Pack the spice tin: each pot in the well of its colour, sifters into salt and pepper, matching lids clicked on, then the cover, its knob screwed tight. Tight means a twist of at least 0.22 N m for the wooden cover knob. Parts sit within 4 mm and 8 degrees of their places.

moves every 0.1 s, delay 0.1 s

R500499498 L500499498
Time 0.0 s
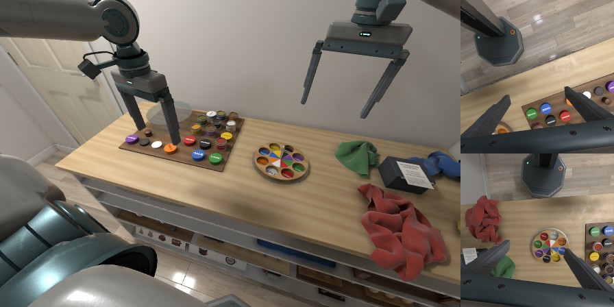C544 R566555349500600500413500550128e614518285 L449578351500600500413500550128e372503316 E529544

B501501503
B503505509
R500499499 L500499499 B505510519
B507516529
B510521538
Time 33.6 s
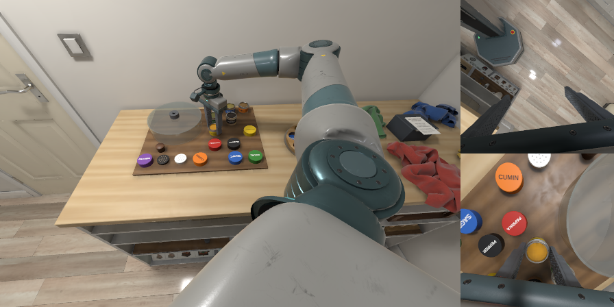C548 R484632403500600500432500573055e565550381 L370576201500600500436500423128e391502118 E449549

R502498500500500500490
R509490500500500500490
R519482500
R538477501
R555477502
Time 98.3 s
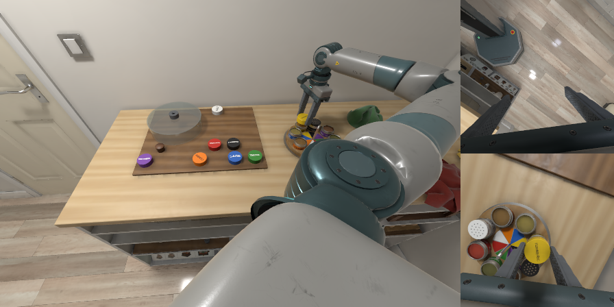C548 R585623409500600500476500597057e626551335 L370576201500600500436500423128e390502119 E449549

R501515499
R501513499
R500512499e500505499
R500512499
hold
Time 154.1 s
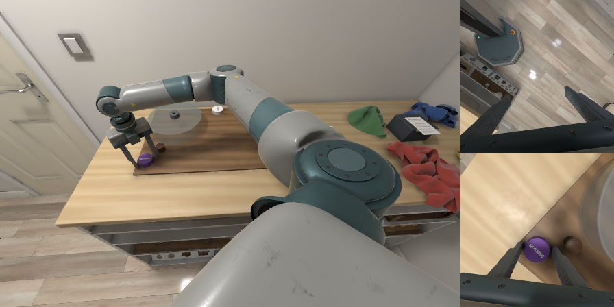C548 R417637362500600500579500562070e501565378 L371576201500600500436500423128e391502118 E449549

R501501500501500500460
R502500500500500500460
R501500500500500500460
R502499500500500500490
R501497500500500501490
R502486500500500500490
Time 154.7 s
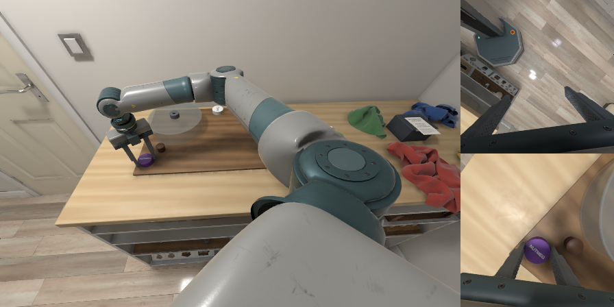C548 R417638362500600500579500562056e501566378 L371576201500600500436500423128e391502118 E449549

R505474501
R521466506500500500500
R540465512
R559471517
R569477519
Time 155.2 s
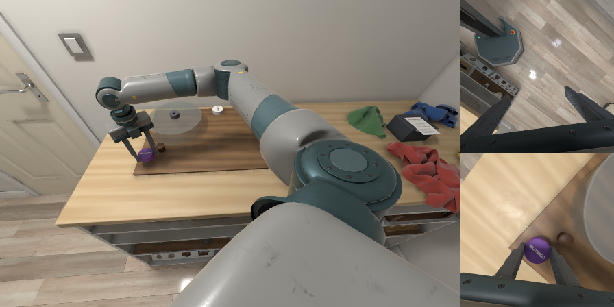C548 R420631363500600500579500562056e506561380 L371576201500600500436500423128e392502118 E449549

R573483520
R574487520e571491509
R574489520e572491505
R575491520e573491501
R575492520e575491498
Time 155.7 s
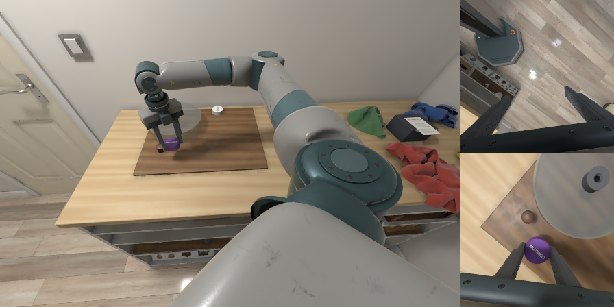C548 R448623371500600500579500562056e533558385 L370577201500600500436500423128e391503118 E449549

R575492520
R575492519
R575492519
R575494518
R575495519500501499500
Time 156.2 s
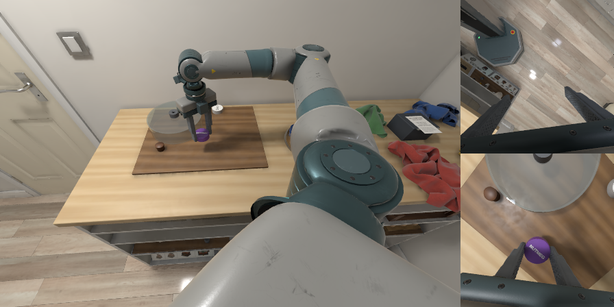C548 R474618378500600500579500562056e562553382 L370574201500600500436500423128e391502118 E449549

R575495519e569490472
R575495518
R575495518
R575496518
R575496518
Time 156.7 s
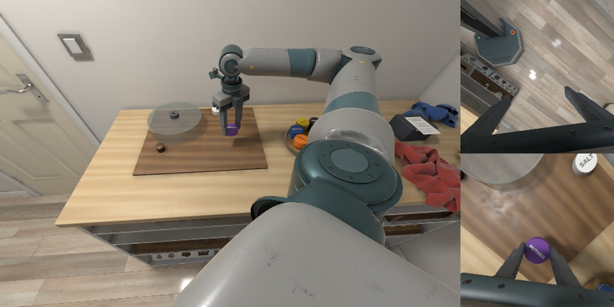C548 R503618385500600500579500561056e590551371 L370576201500600500436500423128e391502118 E449549

R575496517
R576497517
R576498516500501500500e547493457
R575498516e543496457
R575498516
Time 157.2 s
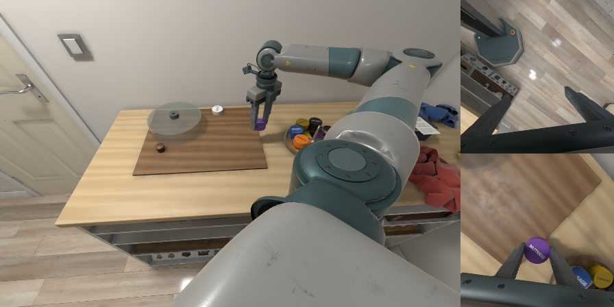C548 R535617393500600500579500561056e611547355 L370576201500600500436500423128e390502119 E449549

R575498515
R576499514
R576499514
R576500513e523497466
R576500512
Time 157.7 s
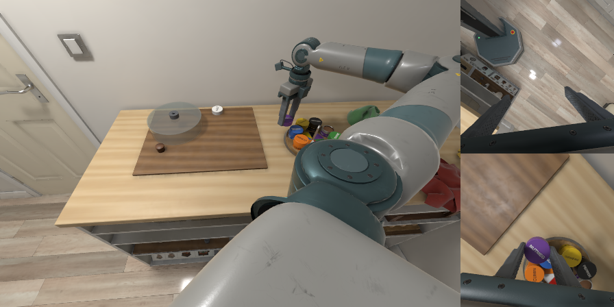C548 R564617399499600499580501561056e624545339 L370576201500600500436500423128e390502119 E449549

R576501511
R577502509
R576504507e513500476
R572506502
R565507498
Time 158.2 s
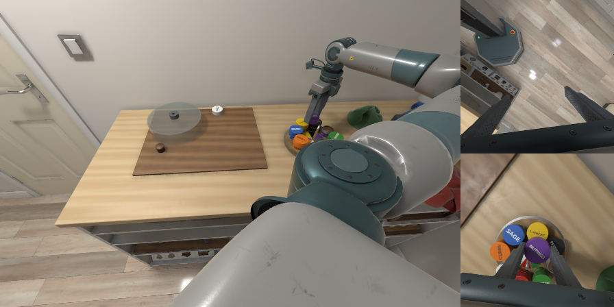C548 R590618403499600499580501561056e630544328 L370576201500600500436500423128e390502119 E449549

R550507492
R534507489
R519505490
hold
hold
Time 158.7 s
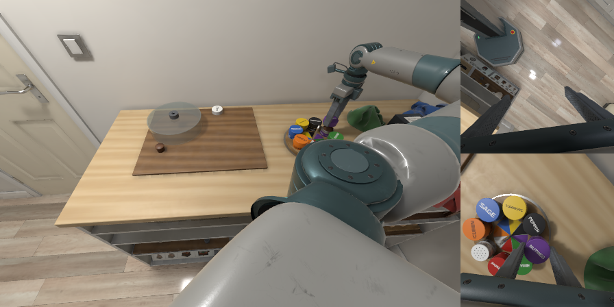C548 R612621402500600500580500560056e634544320 L370576201500600500436500423128e390502119 E449549

R501499498500501500500
hold
hold
R500507498e500505501
R499514498e500507501
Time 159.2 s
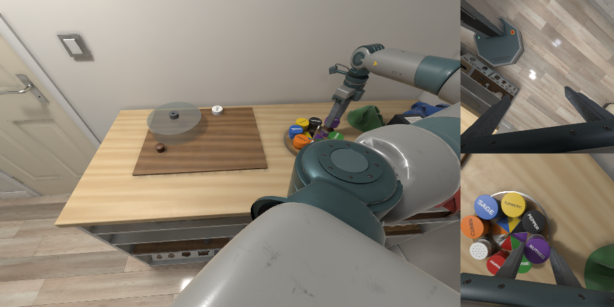C548 R613621401500600500580500560056e634544319 L370576201500600500436500423128e390502119 E449549

R499519498
R500519498
R500517499
R500515499
R500513499
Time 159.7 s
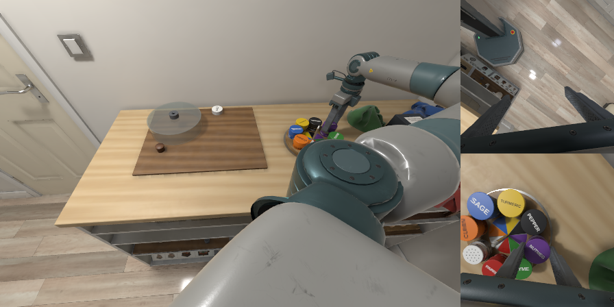C548 R613628400500600500580500560056e634546320 L370576201500600500436500423128e390502119 E449549

R500512499
R501510499
hold
R501504499
R501499499
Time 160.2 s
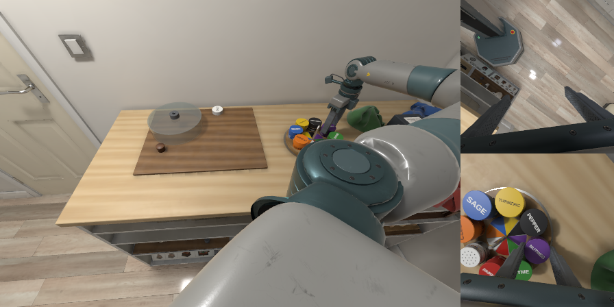C548 R613630401500600500580500560056e634546321 L370576201500600500436500423128e390502120 E449549

R501495499
R501492499e501502498
R500491499e501502498
Re500501500
hold
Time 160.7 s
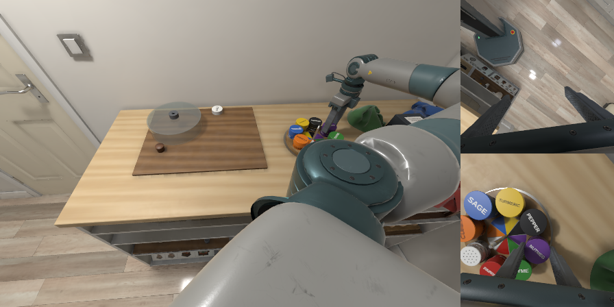C548 R612628400500600500580500560056e634546320 L370576201500600500436500423128e390502119 E449549

hold
hold
hold
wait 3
R499498498
hold
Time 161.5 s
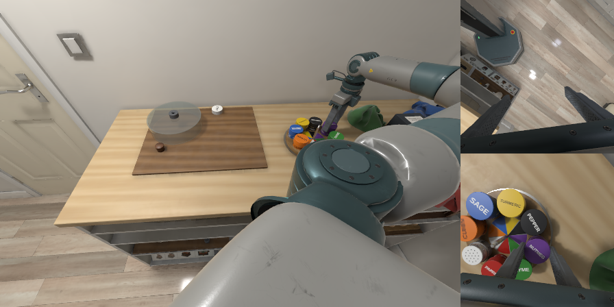C548 R612627400500600500580500560056e634545320 L370575201500600500436500423128e390502119 E449549

hold
hold
R500503499
R500507499500500500518
R500507499
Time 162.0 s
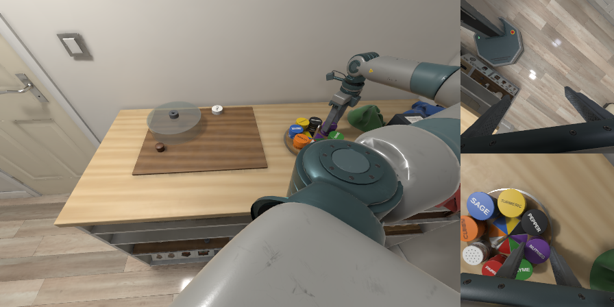C548 R612627400500600500580500560056e634545320 L370575201500600500436500423128e390502119 E449549

hold
hold
R501498499
R501486499
R499473499500499500500
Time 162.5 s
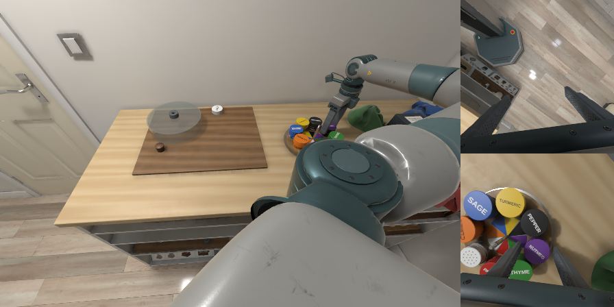C548 R612629400500600500580500560074e634546320 L370575201500600500436500423128e390502119 E449549

R493460501500495500500e500492499
R484454504500489500497e498494504
R471459509500483500507
R461469513500478500500
R453480516500475500500
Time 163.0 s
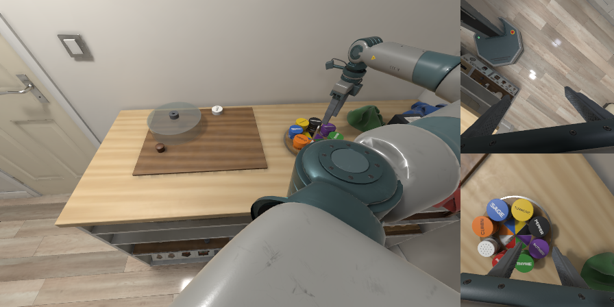C548 R607615402500600500573500569071e634544321 L370576201500600500436500423128e390502119 E449549

R450488517500474500500
R448493517500474500500e481504535
R447496518500474500500
R447499518500474500500
R448500518500474500500
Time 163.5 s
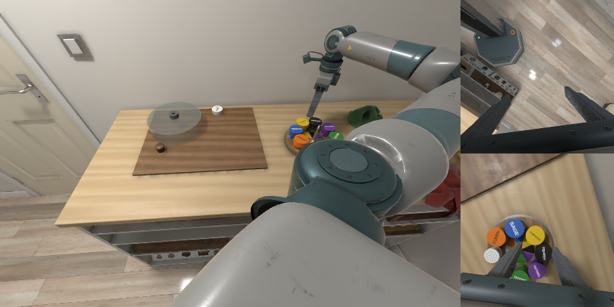C548 R590611409500600500548500588071e628544333 L370576201500600500436500423128e390502119 E449549

R448502517500474500500
R448503517500474500500
R448503517500473501500
R447504518500473501500
R447505518500474501500
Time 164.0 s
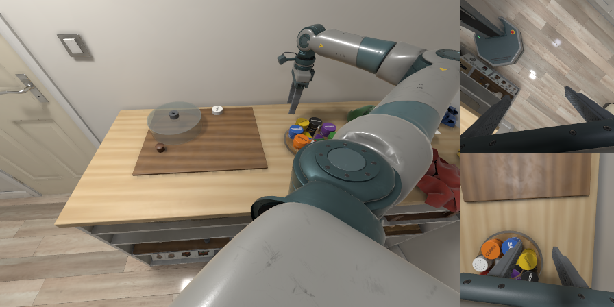C548 R567612417500600499510500599071e618545347 L370576201500600500436500423128e390502119 E449549

R448506517501474500500
R448506517501474500500
R448506517501474500500
R448507517500474500500
R448508517500474500500
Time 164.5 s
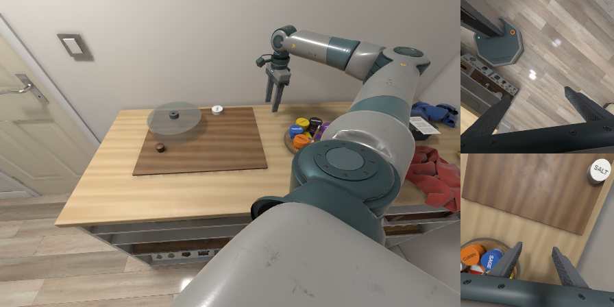C548 R547615424500600500475500597071e605548360 L370576201500600500436500423128e390502119 E449549

R448508517500474500500
R448509517501474501500
R448509517501473501500e456506526 Le499499502
R448509517501473501500
R448509518501474500500
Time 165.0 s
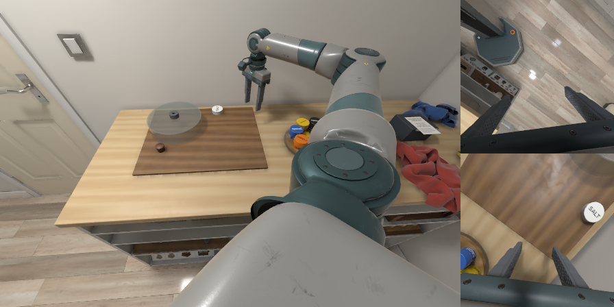C548 R527619431500600499443501582071e589552371 L370576201500600500436500423128e391502118 E449549

R448509518501474500500
R449510518501474500500
R449511517500474500500
R449511517500474500500
R449512517501474500500
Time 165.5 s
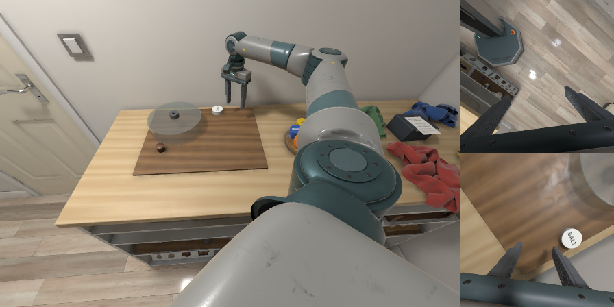C548 R507623439500600499418501557071e570554380 L370576201500600500436500423128e391502118 E449549

R450512517501474500500
R453512516501475500500
R461510513501479500500
R471509509501485500500
R483505505501491500500
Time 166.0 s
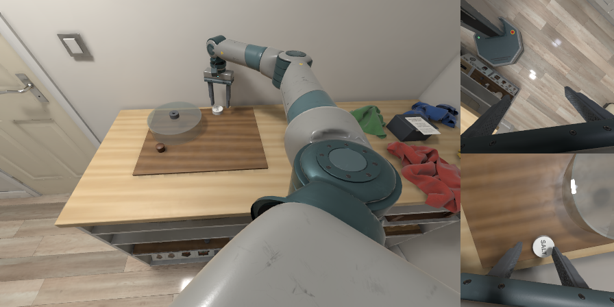C548 R489628445500600499404501527071e549557384 L370576201500600500436500423128e391502118 E449549

hold
hold
hold
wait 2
R501508499
R502516500
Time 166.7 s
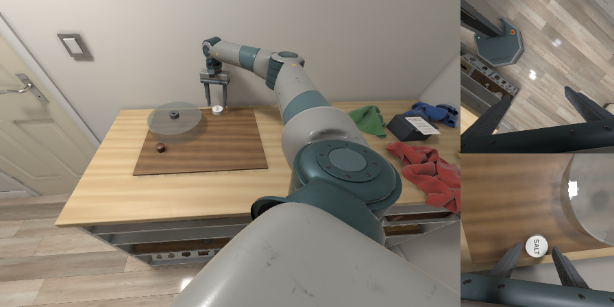C548 R485629447501600500402501522071e544558385 L370576201500600500436500423128e391502118 E449549

R502523500
R501523500
R501516499
hold
R500502499
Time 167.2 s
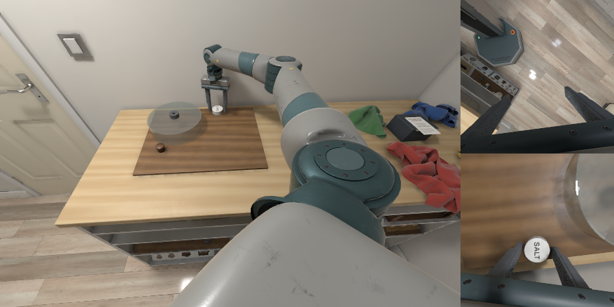C548 R486637447501600500402501522071e543561384 L370576201500600500436500423128e391502118 E449549

R500500499500500501460
R500500499500500501460
R501499499500500500460
R501499499500500500490
R502498498500500500490
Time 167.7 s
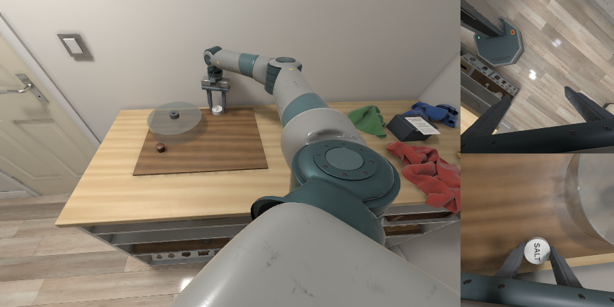C548 R486638447500600500402500522056e543562384 L370576201500600500436500423128e391502118 E449549

R508493494500502500490
R516488487500505500500
R531482478500511500500
R544480468500516500500
R553480461500520500500
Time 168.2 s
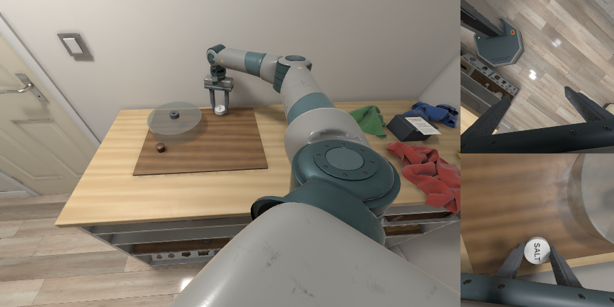C548 R491634443500600500404500528056e550561384 L370576201500600500436500423128e391502118 E449549

R557482458499522500500
R559484456499523501500
R559485456499523501500
R559486456499523500500
R559486455498523500500
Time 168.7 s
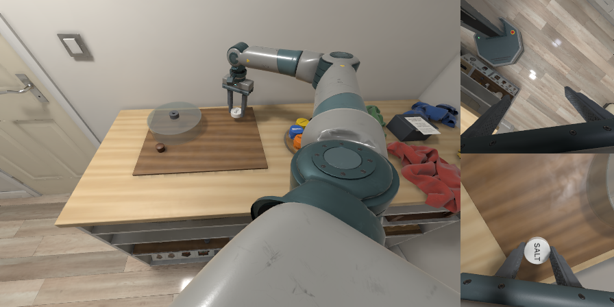C548 R512628427500600501416499555056e578556377 L370576201500600500436500423128e391502118 E449549

R560487455498523500500
R560487455499524500500
R560488455499524500500e556483459
R560489455499524500500e554484456
R559489456499523500500e551486453
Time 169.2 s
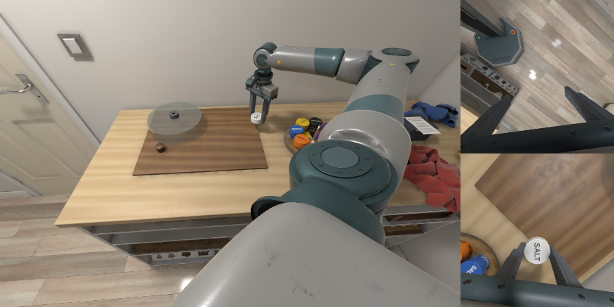C548 R533624412500600501435499576056e602549362 L370576201500600500436500423128e390502118 E449549

R559490456499523500500e550487449
R559491455499523500500
R559492455499523500500
R559493455499523500500
R560493456499523500500e538485437
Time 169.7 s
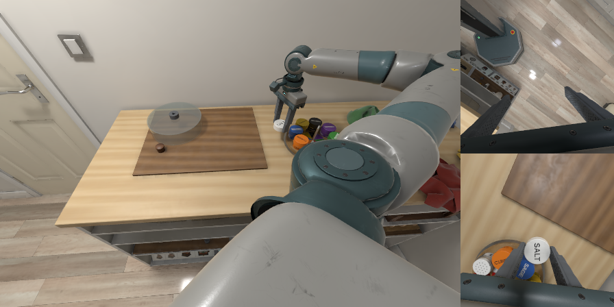C548 R558621394500600501464500593056e621544342 L370576201500600500436500423128e390502119 E449549

R560494456499523500500e535488435
R559496456500523500500e531489433
R554498459500521500500e527491435
R548501463500519500500e520492443
R537504472499515500500e514495457
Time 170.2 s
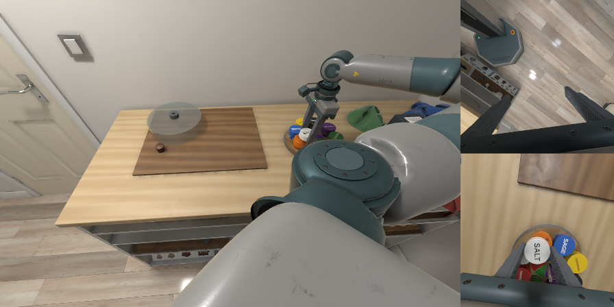C548 R580619377500600501494499600056e635538317 L370576201500600500436500423128e390502119 E449549

R526506480499511500500
R514506489
hold
R503501498
hold
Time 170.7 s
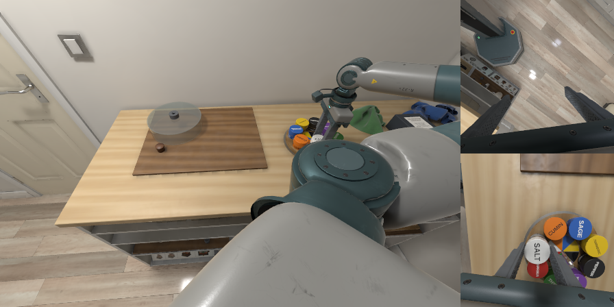C548 R588621371500600500506500600056e638537305 L370576201500600500436500423128e390502119 E449549

R501499499
hold
R500501499
R500507500
R500515500
R500519500
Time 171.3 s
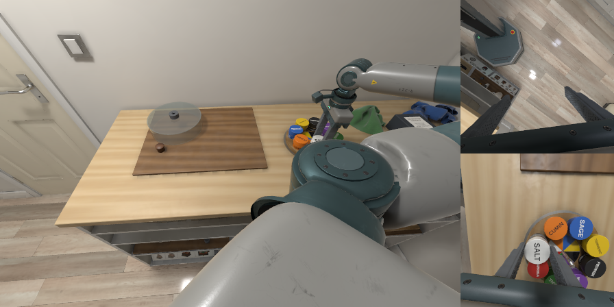C548 R588622371500600500506500600056e639537305 L370576201500600500436500423128e390502119 E449549

R500519500
R500517499
R500515499e501507501
R500514499
R500513499
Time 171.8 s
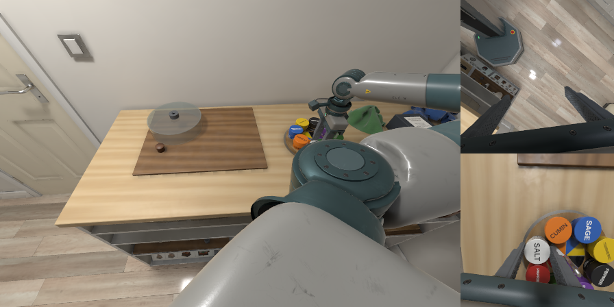C548 R588629371500600500506500600056e638539307 L370576201500600500436500423128e390502119 E449549

R500511499
R500510499500500500500
R500505499
R500499499
R500495499
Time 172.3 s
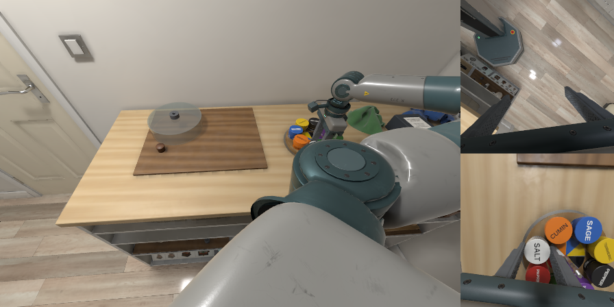C548 R589630372500600500506500600056e639540308 L370577201500600500436500423128e390502120 E449549

R500492499
R500491499
hold
hold
hold
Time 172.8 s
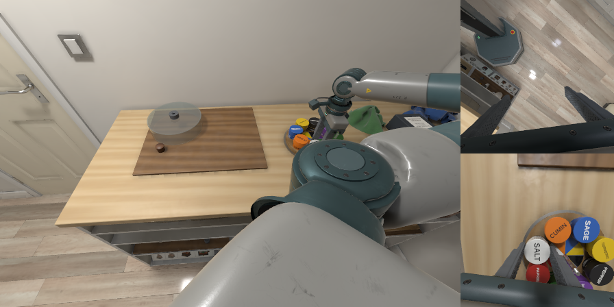C548 R588628371500600500506500600056e638539306 L370576201500600500436500423128e390502119 E449549

hold
hold
hold
hold
R501500500
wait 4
R500503499
R500507499500500500518
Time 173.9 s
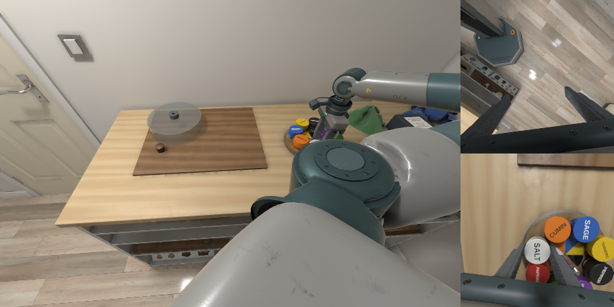C548 R588628371500600500506500600056e638538306 L370576201500600500436500423128e390502119 E449549

R500507499
hold
hold
R500498499
R499487499e500500498
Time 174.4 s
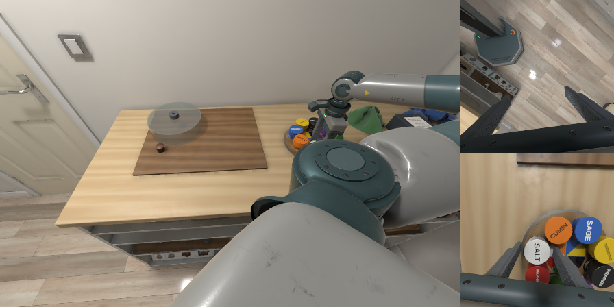C548 R588630371500600500506500600074e638539307 L370576201500600500436500423128e390502119 E449549

R495475501e501497497
R477470506e496497513
R457472512500500500488e489499534
R439478517e482502552
R431483520e476507562
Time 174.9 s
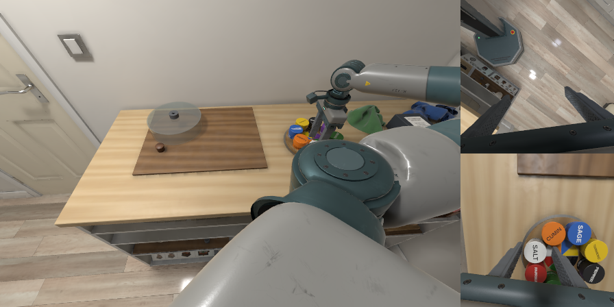C548 R583622373500600500506500600062e637538310 L370576201500600500436500423128e390502119 E449549

R428487521e470510567
R427489520e465511568
R427490520e461512567
R426491520e456514566
R426491520e450516565
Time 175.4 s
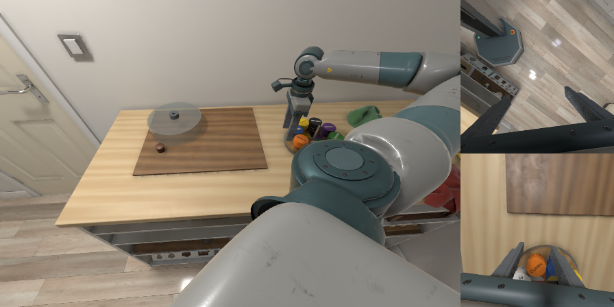C548 R558617380500600500506500600062e626541335 L370576201500600500436500423128e390502119 E449549

R426492520
R426492520
R426492520
R426493520
R425494520
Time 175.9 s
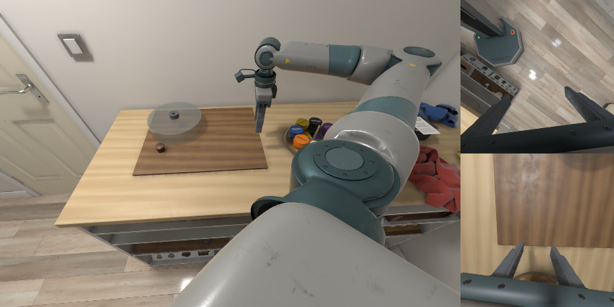C548 R530614389500600499506500600062e606547359 L370576201500600500436500423128e390502119 E449549

R426494520
R426494520
R426495520
R426495520e427508529
R426496520e424506525
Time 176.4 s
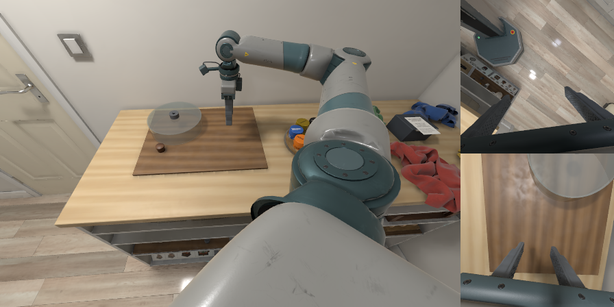C548 R501612397500600499506501600062e580553376 L370576201500600500436500423128e391502118 E449549

R426496521e425504520
R426496521e423504516
R426497521e421501512
R426499520
R427500520
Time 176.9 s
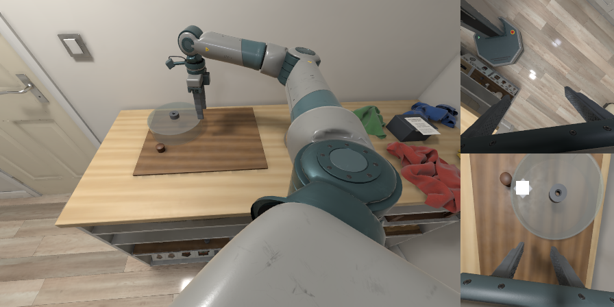C548 R469611407500600499506501600062e550555384 L370576201500600500436500423128e391502118 E449549

R431502519
R439504517
R453507514
R468508510
R483507506
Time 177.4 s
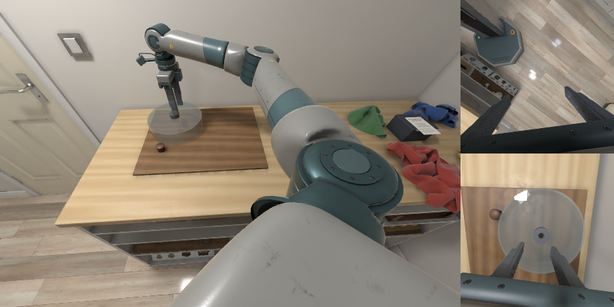C548 R445611414501600499506501600062e522555384 L370576201500600500436500423128e391502118 E449549

hold
R498501501
hold
hold
hold
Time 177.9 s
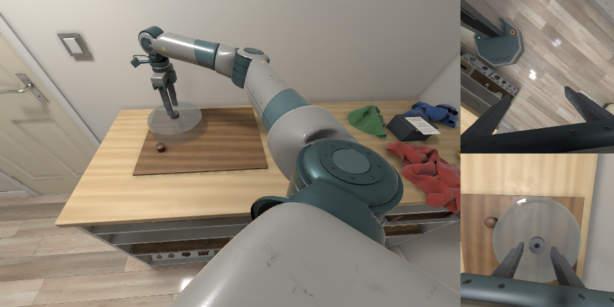C548 R439614416500600500506500600062e517555384 L371576201500600500436500423128e391502118 E449549

R500507500
R500515500
R501521499
R501521499
R501515499
hold
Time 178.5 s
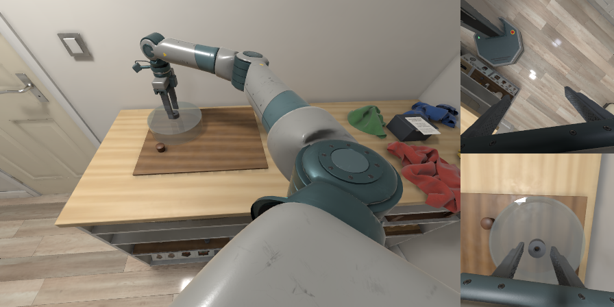C548 R439619416500600500506500600062e517558383 L371576201500600500436500423128e391502118 E449549

hold
R501500500500500500460
R501499500500500500460
R501499500500500500460
R501499500500500500490
